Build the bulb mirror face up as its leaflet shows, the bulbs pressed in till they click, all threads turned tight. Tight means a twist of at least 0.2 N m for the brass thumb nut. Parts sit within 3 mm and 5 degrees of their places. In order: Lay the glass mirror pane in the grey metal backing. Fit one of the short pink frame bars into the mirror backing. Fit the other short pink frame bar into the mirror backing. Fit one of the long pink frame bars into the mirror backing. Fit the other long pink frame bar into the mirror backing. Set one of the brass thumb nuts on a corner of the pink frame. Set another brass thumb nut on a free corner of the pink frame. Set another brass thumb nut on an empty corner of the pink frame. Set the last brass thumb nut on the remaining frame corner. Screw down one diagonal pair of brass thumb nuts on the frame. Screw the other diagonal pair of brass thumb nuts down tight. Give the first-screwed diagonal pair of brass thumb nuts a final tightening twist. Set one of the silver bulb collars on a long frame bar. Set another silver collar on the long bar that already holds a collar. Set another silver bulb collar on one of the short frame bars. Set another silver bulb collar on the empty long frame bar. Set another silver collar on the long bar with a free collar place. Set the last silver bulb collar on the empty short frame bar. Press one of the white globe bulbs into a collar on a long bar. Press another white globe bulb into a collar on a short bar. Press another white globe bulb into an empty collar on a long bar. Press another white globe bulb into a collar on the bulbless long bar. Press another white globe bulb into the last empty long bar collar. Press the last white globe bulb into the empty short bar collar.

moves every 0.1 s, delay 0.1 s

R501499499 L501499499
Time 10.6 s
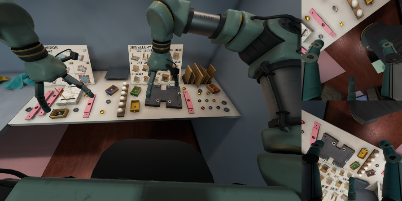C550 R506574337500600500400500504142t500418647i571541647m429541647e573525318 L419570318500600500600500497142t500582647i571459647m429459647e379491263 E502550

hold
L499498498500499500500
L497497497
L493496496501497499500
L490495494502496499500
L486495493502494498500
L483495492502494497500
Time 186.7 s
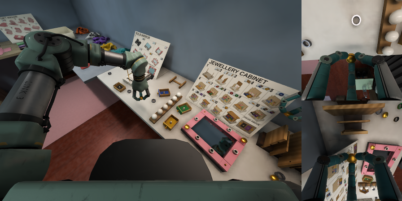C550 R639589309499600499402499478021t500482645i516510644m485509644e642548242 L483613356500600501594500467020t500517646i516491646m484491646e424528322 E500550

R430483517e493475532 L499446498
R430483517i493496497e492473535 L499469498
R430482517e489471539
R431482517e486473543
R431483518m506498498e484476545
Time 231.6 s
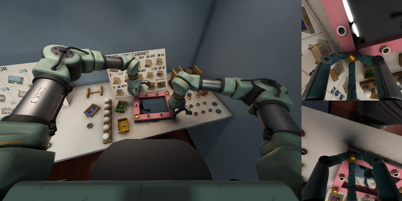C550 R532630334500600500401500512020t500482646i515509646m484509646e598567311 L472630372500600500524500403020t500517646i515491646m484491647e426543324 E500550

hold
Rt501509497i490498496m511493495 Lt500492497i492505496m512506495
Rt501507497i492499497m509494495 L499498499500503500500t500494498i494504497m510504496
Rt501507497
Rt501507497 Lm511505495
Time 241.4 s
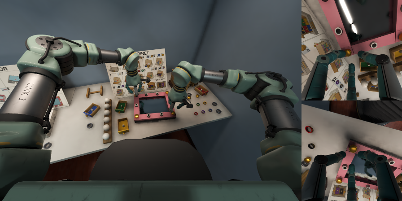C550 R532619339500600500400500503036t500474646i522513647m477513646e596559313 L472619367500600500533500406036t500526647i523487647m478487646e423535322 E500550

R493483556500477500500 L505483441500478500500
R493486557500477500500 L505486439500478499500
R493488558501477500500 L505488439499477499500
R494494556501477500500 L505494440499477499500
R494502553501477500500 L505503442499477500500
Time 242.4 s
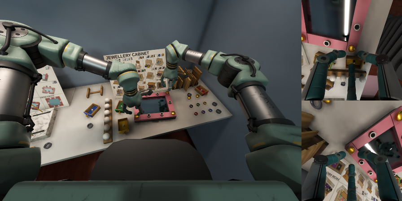C550 R528618378500600499413500451036t500474646i522513647m477513646e572552323 L476618328501600500576499435036t500526647i523487647m478487646e413528318 E500550

hold
hold
hold
R500512499 L501511501
R500523499 L501523502
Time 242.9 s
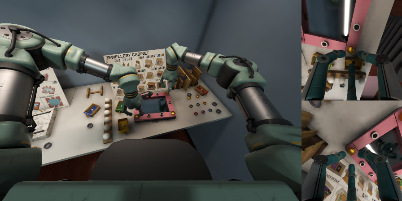C550 R528618378500600500413500450036t500474646i522513647m477513646e572553323 L476619328501600500576500435036t500526647i523487647m478487646e413529318 E500550

R499528499 L501528502
R500525499 L501525501
R500519499 L501519500
R500516498 L500516498
R500510498 L500511498
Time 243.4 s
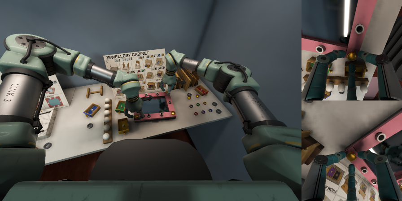C550 R527628378500600500413500451036t500474646i522513647m477513646e571558323 L477628329501600500576500435036t500526647i523487647m478487646e415535320 E500550

hold
hold
hold
R500498499 L500498499i501500500
R500495499 L500495499
R501495499500499500500
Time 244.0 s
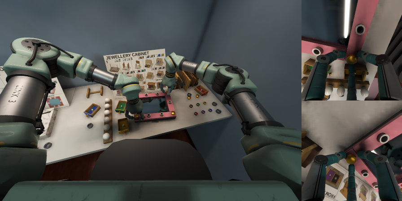C550 R527630378500600500413500451035t500474646i522513646m477512646e571560323 L477630329501600501576500435036t500526646i522487646m478487646e415537321 E500550

R501495499500498500500t500504500i497498500m503499500 L500495499500499500500t500496500i497502500m503502500
R501497498500497500500i496498500m504498500 L500497498500498500500t500495500i496502500m504503500
R500498498500497500500t500505500i496498500 L500498498500497500500t500495500i496502500
R500498498500497500500t500504500i496498500m504498500 L500499499500497500500t500495500i496502500m504503500
R500498499500497500500t500504500i496498500m504498500 L500499499t500495500i496502500m504502500
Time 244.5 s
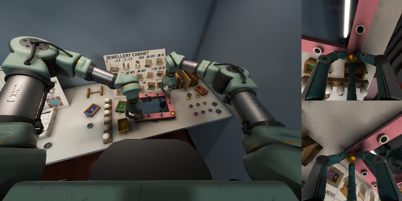C550 R528629378500600500414500448028t500478646i519511647m481511646e571559323 L477629329501600500577500437028t500521646i519489647m481489647e415536320 E500550

R500498499500499500500t500499500i496498500m504498500 Lt500495500i496502500m504502500
R500499499500504500500t500499500i496497500m504498500 L499499499500504500500t500501500i499500500m505502500
R500499498501519500500t500503499i498498499m502499499 L499499499500522500500t500497498i496502498m504502498
R500499498501536500500t500507498i493496496m506496497 L499499499500542500500t500493496i491505495m508505495
R501499498501549500500t500511496i488494493m510494494 L500499499500557500500t500490496i489507494m510505494
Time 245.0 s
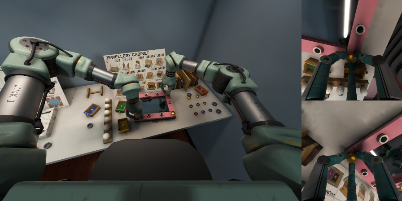C550 R527629378500600500413500451023t500480647i517509647m484509647e571559323 L477629329501600500575499434022t500519647i517490647m484491647e415536321 E500550

R500499498500555500500i487494493m511493494 L500499499501564500500t500490496i489507494m510505495
R500498498500557500500 L500498499501566500500t500490495i488507494m511506494
R499498498500558500500 L500498499501567500500t500490496
R500498498500558500500t500509496m511494494 L500498499501567500500
R500498498500558500500 L500498499500567500500
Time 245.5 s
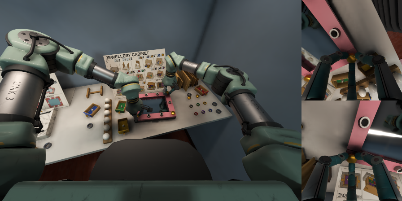C550 R528629378501600500404500529020t500482646i515509646m485509646e571563322 L477629329501600500491500400020t500518646i516491646m484492646e418531320 E500550

R500498498500558500500t500506497i492496496m508496496 L500498499500568500500
R499498499501555500500t500507497i491495496m509495496 L500498499500564500500
R499498499501540500500t500506497i492495496m508496496 L500498499501547500500i490508495m512506494
hold
R499498498500509500500t500507497i491495496m509496496
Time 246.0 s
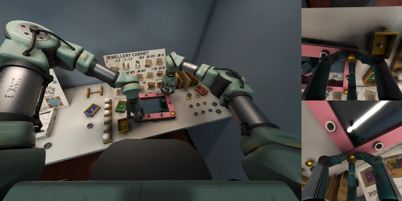C550 R528629378501600500444500583020t500482646i516509646m484509646e571565322 L477629329500600500423500436020t500518646i516491646m484492646e421528320 E500550

Ri491496496 L500498499500503500500
Rt500508496i490495495m510495495
Rt500509496i489494494m511494494
Rt500510496i488494494m512494494
R499498499500498500500t500505498i494497497m506497497 L500498499500499500500t500495498i495504497m506503497
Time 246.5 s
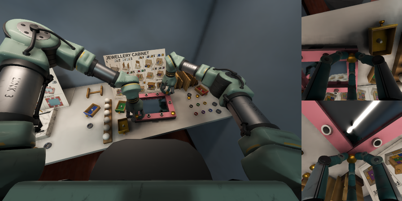C550 R528629378501600500451500587020t500482646i515509646m485509646e571565322 L477629329500600500418500443020t500518647i516491646m484492646e421527320 E500550

R499498499500496500500t500499500i500500501m500500501 L500498499500497500500t500499500i499500500m501500500
R499497499500495500500t500498500i502501500m499501500 L500498499500495500500t500501500i501499500m499499500
R500497498500494500500t500497500i503501500m498502500 L500498498500494500500t500503500i502499500m498499500e502499500
R500497498500482500500t500497500i503502500m497502500 L499498499500484500500t500504499i503498499m497498499
R500498499500462500500t500496500i505503500m496503500 L499498499500467500500t500506500i505497500m495497500
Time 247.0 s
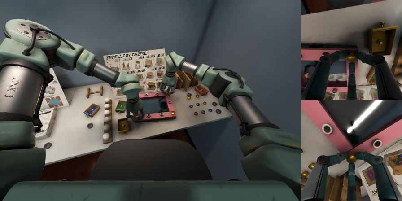C550 R528629378501600500447501585025t500479646i517510646m482510647e571565322 L477629329500600500420500440024t500520647i518490647m483491647e421527320 E500550

R501498499500443500500 L499498499500450500500t500504500i504498500m496497500
R501498499500432500500 L499498498500440500500
R501498499500428500500 L500499498500436500500
R500498499500427500500m499500500 L500499499500435500500
R500499499499427500500 L500499499500435500500
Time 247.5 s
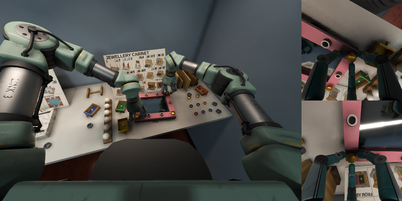C550 R528629378501600500405501530034t500475646i522512646m479513647e571561323 L476629329500600500470500405034t500525647i522488646m478488646e419529320 E500550

R500499499500426500500 L500499499500435500500
R500498499500426500500 L500499499500435500500
R500498498500426500500 L500499499500435500500
R500498498500426500500 L500499498500435500500
R500498498499426500500 L500499499500435500500
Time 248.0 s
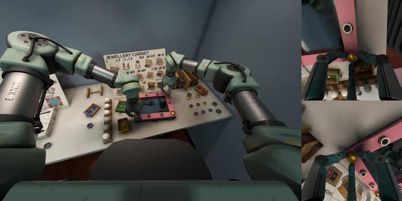C550 R528629378500600500424501435035t500475646i522513646m478513647e571558323 L477629329500600500556500417035t500525647i522488646m478488646e416534320 E500550

R500499498499426500500 L500499498500435500500
R500499499500427500500 L500499499500435500500
R500499499500427500500 L500498499500435500500
R500499498500426500500 L500499499500435500500
R500498498500426500500 L500499499500435500500e495515500
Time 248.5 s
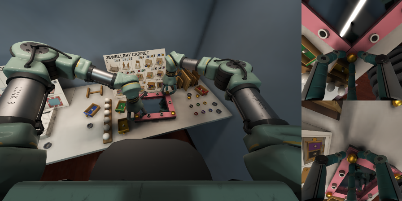C550 R528629378500600500516500401035t500475646i522513646m478513647e570554323 L477629329500600500600500492035t500525647i522488646m478488646e413540320 E500550

R500498498500426500500 L500499499500435500500
R500498499500426500500 L500499499500435500500
R500499499500426500500 L500499499500435500500
R500499499500426500500 L500499499500435500500
R500498499500426500500 L500499499500435500500
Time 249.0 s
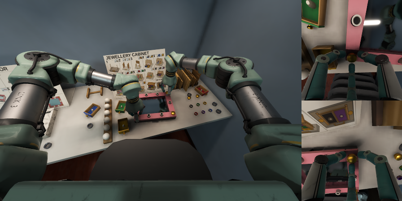C550 R528629378501600500593500462035t500475646i522513646m478513647e570552324 L477629329500600500568500573035t500525647i522488646m478488646e411546320 E500550

R501498498500426500500 L500499499500435500500
R500498498499426500500 L500499498500435500500
R501499498499426500500 L500499498500435500500e496518498
R500499498500427500500e496501501 L500499499500435500500
R501498499500427500500 L500498499500435500500
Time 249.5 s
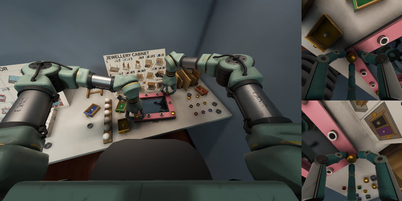C550 R528629378500600500581500559035t500475646i522513646m478513647e569550324 L476629329500600500485500599035t500525647i522488646m478488646e409553319 E500550

R501499498500426500500 L500499499500435500500
R501499499500438500500t500504500i496498500m504497500 L500499499500446500500t500495500i496502500m504502500
R500499499500458500500 L500500499500464500500
R500500499500479500500t500504500i496498500m505498500 L500501499500481500500t500494500i496502500
R500500498500491500500t500504500i496498500m505498500 L500500499500492500500t500495500i496502500m504502500
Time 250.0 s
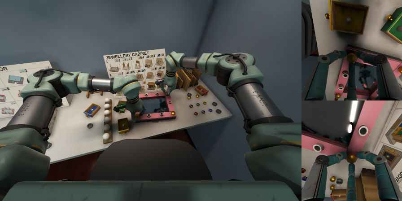C550 R528629378500600500503500600029t500478646i520511647m480511647e569549324 L476629329500600500418500558029t500522647i520489646m480489646e407560318 E500550

Rt500504500i496498500m505498500 Lt500495500i496502500m504502500
R500499498500500500500t500499500i496498500m505497500 L500499499500500500500t500494500i496502500m499500500
R500499499500513500500t500501500i500499500m501499499 L500499498500512500500t500497499i498501499m502502499
R500499499500536500500t500505498i495497497m506496497 L500499499500532500500t500494496i493504496m508505496
R500499498500557500500t500509497i491495495m510494495 L501499499500550500500t500491495i489507494m513507494e503483503
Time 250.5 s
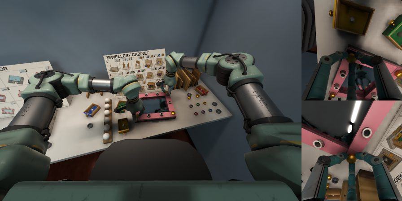C550 R528629378500600500497500600023t500480647i516509647m484510648e569549324 L476629329500600500415500553022t500517648i516490647m482489647e407561318 E500550

R500499498501569500500t500511496i488494494m513491493 L501499499500561500500t500493496i493506496m511504495
R500498498501574500500m512491493 L501498498500565500500m510504496
R500498498501575500500 L500498498500567500500
R500498498500575500500 L500498498501567500500i492505496
R500498499500575500500t500509495m511490493 L500499498501567500500t500491496i491505495m511504495
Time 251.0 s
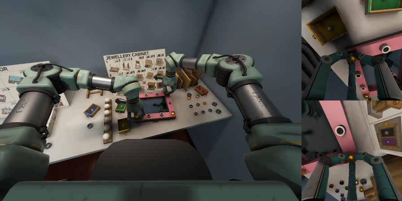C550 R528630378500600500575500566019t500482647i515509646m485510647e569550324 L476630329500600500477500597021t500517646i516491646m483491646e409554319 E500550

R499498499501576500500 L500498498501567500500t500490496i490506495m512505495
R499498499501576500500 L499498498500567500500i489506494m512505494
R499498499501576500500e498510500 L499498498500567500500
R499498499501575500500 L499498499500566500500t500489495
R499498499501575500500 L499498499500566500500i490506495
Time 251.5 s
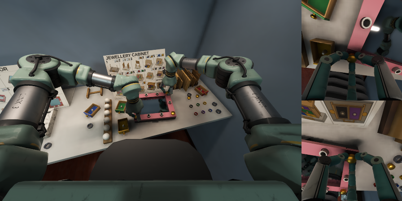C550 R528630378500600500591499459019t500482646i515509646m485510647e570553323 L476630329500600500571500570020t500517647i516491646m483491646e411545320 E500550

R499498499501575500500 L499498499500566500500
R499498499501575500500 L499498499500567500500
R499498499501575500500 L499498499501567500500
R500498499501576500500 L499498499501567500500
R500498500501576500500 L499498499501566500500
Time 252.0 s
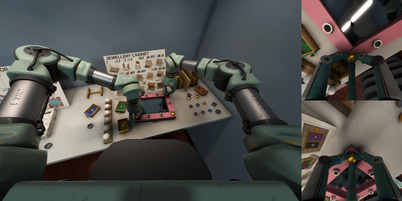C550 R528630378500600500521500402019t500482646i515509646m485510647e570556323 L477630329500600500600500495020t500517647i516491646m484491646e413541321 E500550

R500498500501576500500 L499498499500566500500
R500498500500575500500 L499498499500566500500
R500498500500575500500i490493494m510489493 L499498499500567500500
R500498500500575500500 L499498499501567500500
R500498499501576500500 L499498499501567500500i489507494m511504495
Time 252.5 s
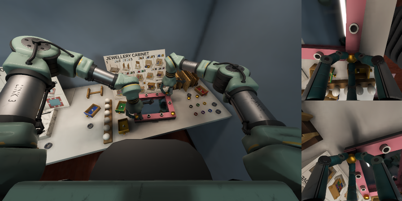C550 R528631378500600500426500432019t500482646i515509646m486510646e571559323 L477630329501600500557499418020t500517646i516491646m484491646e416535321 E500550

R500497499501576499500e496514500 L499498500501567500500
R501497499501576499500 L499498500501567500500
R501497499500576500500 L500498500500567500500
R501497499501575500500 L500498500501566500500
R501497499501575500500 L500498499501566500500
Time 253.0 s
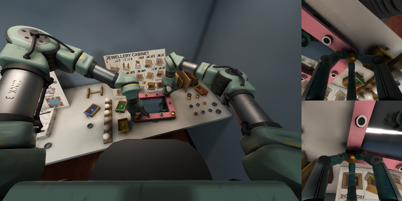C550 R528630378501600500404501530019t500481646i515508646m486509646e571563322 L476630329501600500468500405020t500517646i517492646m484490646e419530320 E500550

R501498499501563500500 L500498499501555500500
R500498498500541500500 L500498499501536500500
R500497498 Lt500492496i489505495m508505496
Rt500510496i489494495m509489494 L501498499500506500500t500493497i491504496m507504497
hold
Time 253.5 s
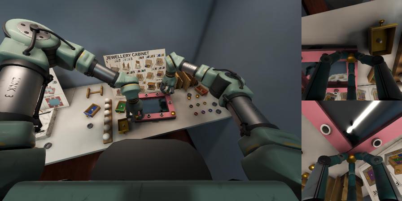C550 R528630378501600500451500587020t500481646i515508646m486509646e571566322 L476630329501600500416501445020t500517646i517491646m484490646e421527320 E500550

hold
L500498499
Rt500508497i493495496m508492495 Lt500495498i494504497m506503498
R501498498500498500500t500503499i498498499m503497499 L500498499500498500500t500498499i498501499m502501499
R501498498500497500500t500499500i501500500m499500500 L500498499500496500500t500501500i501500500m499500500e503499500
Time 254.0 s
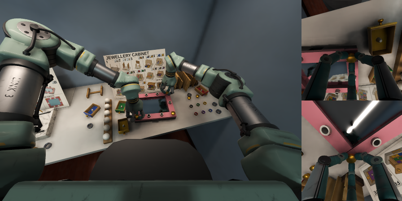C550 R528630378501600500452500588020t500481646i515509646m485509646e571566322 L476630329501600500416500446021t500517647i517491646m484490646e421527320 E500550

R501497498500495500500t500498500i502501500m498501500 L500497499500494500500t500502500i502499500m498499500e503499500
R501497498500491500500t500497500i503501500m497501500 L500497499500491500500t500503500i502498500m497498500
R500497499500473500500t500496500i503502500m497502500 L500497499500476500500t500504500i503498500m496498500
R500498499500453500500i505502500m495503500 L500498498500458500500t500506500i503498500m497498500
R500498499500436500500t500497500i504502500 L500499498500443500500m498499500
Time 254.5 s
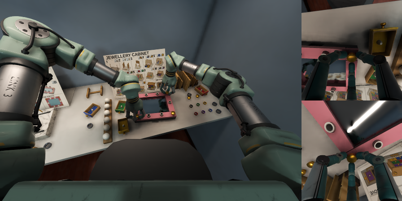C550 R528629378501600500438501578029t500477647i519511646m481511647e571565322 L476629329501600500425501433029t500522647i520489646m480488646e421526320 E500550

R500498498500429500500 L500499498500437500500i502499500
R500498498500427500500 L500499499500435500500i501499500
R500498499500426500500 L500499499500435500500
R500499499500426500500 L500499499500435500500
R500499499500426500500 L500499498499435500500
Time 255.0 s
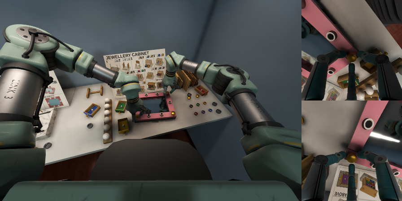C550 R528629378501600500400501493035t500475647i522513647m478513647e571561323 L477629329500600500502500400035t500526647i522488646m479488646e419530320 E500550

R500498499500426500500 L500499499500435500500
R500498498499426500500 L500499499500434500500
R500498498499426500500 L499499499500434500500
R500499498500426500500 L500499499500434500500m499500500
R500499498500426500500 L500499498500435500500
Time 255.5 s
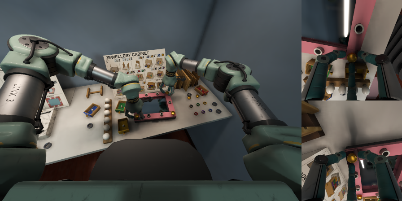C550 R528629378500600500454500411035t500475647i522513647m478513647e571557323 L476629329500600500580500440035t500526647i522488646m479488646e416535320 E500550

R500498498500426500500 L500499499500435500500e494512500
R500498499500426500500 L500499499500435500500
R500498499500426500500 L500499499500434500500
R500499499500426500500 L500498499500434500500
R500498498500426500500 L500499499500434500500
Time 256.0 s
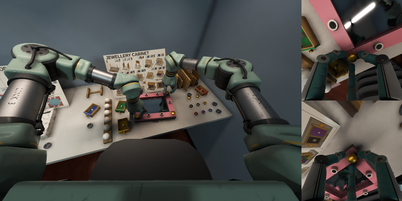C550 R528629378500600500552500415035t500475647i522513647m478513647e570554323 L476629329500600500597500526035t500526647i522488646m478488646e413540320 E500550

R500499498500426500500 L500499499500435500500
R500499498500426500500 L500499498500435500500
R500499498500426500500 L500499499500435500500
R500498499500426500500 L500499498500435500500
R500498499500426500500 L500499499500434500500
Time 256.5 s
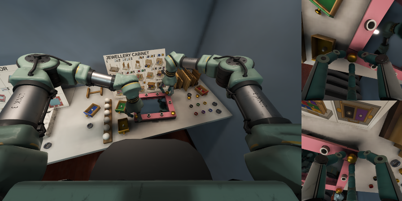C550 R528629378500600500600500500035t500475647i522513647m478513647e570551324 L476629329500600500539500592035t500526647i522488646m478488646e410547320 E500550

R500498499500426500500 L500499499500434500500
R501499499500426500500 L500499499500434500500
R500499498499426499500 L500499499500435500500
R501499498499426499500 L500499498500435500500e497517498
R500498498500430500500t500504500i497498500m504498500 L500499499500438500500t500495500i496502500m503502500
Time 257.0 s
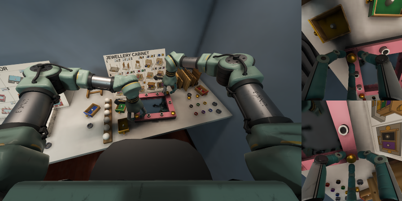C550 R528629378501600500543500590035t500475647i522513647m478513647e568549324 L476629329500600500444500583035t500526647i522488646m478488646e408556319 E500550

R500499499500448500500t500505500i496498500m505497500 L500499499500454500500t500494500m504502500
R500500499500469500500t500505500i496498500m505497500 L500500499500472500500t500494500i496502500m504502500
R501500498500486500500t500505500i496498500m505497500 L500500499500487500500t500494500i496502500m504502500
R501500498500494500500t500503500i496497500m505497500 L500500499t500494500i496502500m504502500
R501499498500498500500t500499500i496497500m505497500 Lt500494500i496502500m504502500
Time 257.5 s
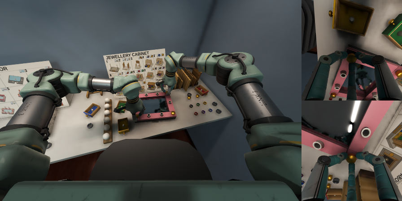C550 R528629378500600500497500600023t500480647i517510647m484510647e569548324 L476629329500600500415500552023t500517647i517490647m482490647e408559318 E500550

R500499499500504500500i496497500m501499499 L501500499500504500500t500497499i497502499m503502499
R500499499500525500500t500504498i497498498m505497497 L501500499500522500500t500494496i492504496m508505496
R500500498500547500500t500510497i492497496m509495495 L501500498500542500500t500490494i488507493m512507493
R500499498500565500500i491496495m511494495 L501499499500558500500i488507493m513507493
R500499498501572500500m511493495 L501499499500564500500i489507494
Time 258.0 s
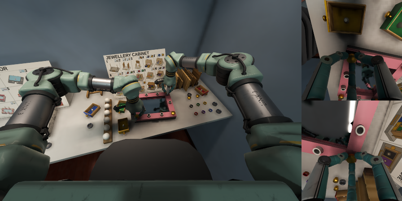C550 R528629378501600500534500594020t500482647i516508646m485510647e568549324 L476629329500600500437500578020t500516646i515491646m483491646e408557319 E500550

R500499499501574500500t500507497i489496495m512491494 L501499499500566500500i490506495m512506494
R500499499501575500500t500508496i488496494m513490493 L500498498501566500500
R500499498501576500500t500509496i487495494m514489492e499510500 L500498498501567500500e503488502
R500498498501576500500m513490493 L500498498500567500500e505479502
R500498498501575500500 L500498498500567500500
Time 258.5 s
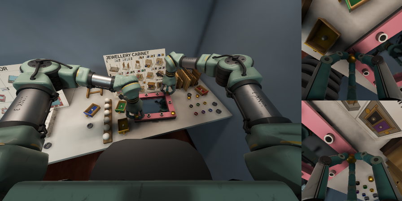C550 R528629378501600500598499518019t500482646i515508646m485510647e569551324 L476629329500600500524500597020t500517647i515491646m483491646e409550320 E500550

R500498498501575500500i487495494 L500498498500567500500
R500498498501575500500 L500498498500566500500
R500498498501576500500 L500498498500566500500
R500498498501576500500 L499498498500566500500
R499498499501576500500 L499498498500567500500
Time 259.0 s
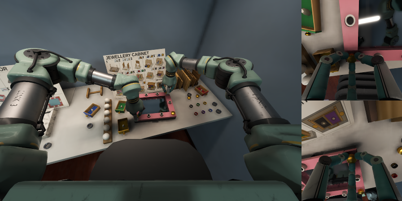C550 R528629378501600500566499425020t500482646i515508646m485510647e570553323 L477629329500600500591500540020t500517647i515491646m483491646e412542320 E500550

R499498499501575500500 L499498498501567500500
R499498499501575500500i486496494 L499498498501567500500
R499498499501575500500 L499498498501567500500
R499498499501576500500 L498498498500566500500
R499498499501576500500 L498498498500566500500
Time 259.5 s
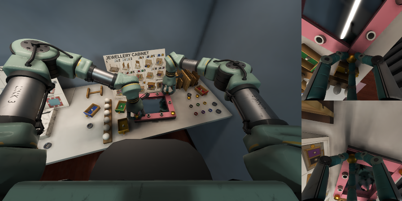C550 R528630378501600500468500405020t500482646i515509647m485510647e570556323 L477630329501600500587500451020t500517647i516491646m483491646e415536320 E500550

R499498499501576500500 L498498498500566500500
R499498499501575500500 L498498499501567500500
R499498499501575500500i486497494m514490492e496514500 L498498499501567500500
R500498499501575500500 L498498499501567501500
R500498500501576500500 L499498499500567501500
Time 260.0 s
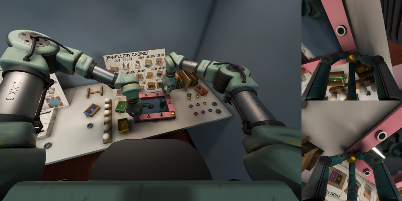C550 R528630378501600500405501469020t500482646i515509647m485510647e571559323 L477630329501600500523500403020t500517647i516491646m484491646e417533321 E500550

R500498500501576500500 L499498500500567501500
R500498500501576500500 L499498500500566500500
R500498500501575500500 L499498500501566500500
R500498500501572500500 L499498500501563500500
R500498500500552500500 L499498500501546500500
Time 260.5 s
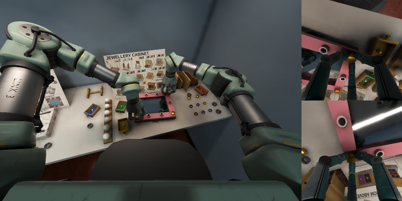C550 R528630378501600500425501567020t500482647i515509647m485510647e571564323 L477630329500600500437500423020t500517646i516491646m484491646e421529321 E500550

R500498499500530500500 L499498500500527500500
hold
hold
hold
hold
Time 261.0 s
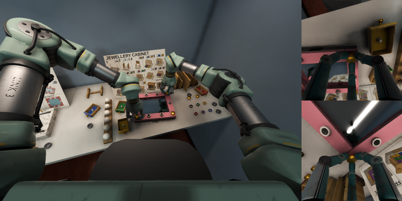C550 R528630378501600500454501589020t500482647i515509647m485510647e571565322 L476630329500600500415500447020t500517646i516491646m484491646e422527320 E500550

R500498499500498500500t500505498i493499497m507495497 L500498500500497500500t500495498i494503498m506503498
R500498499500496500500t500499500i499500500m501500500 L500498500500495500500t500499500i499500500m501500500
R500497499500494500500t500498500i501501500m499501500 L500497500500494500500t500502500i501499500m499499500
R500497499500490500500t500497500i502501500m498501500 L500497499501490500500t500503500i502499500m498499500
R501497499500473500500t500497500i503502500m497502500 L500497499501475500500t500504499i503498499m497498499e500502500
R501498499500453500500t500494500i505503500m494503500 L500498499500457500500t500506500i504497500m495497500
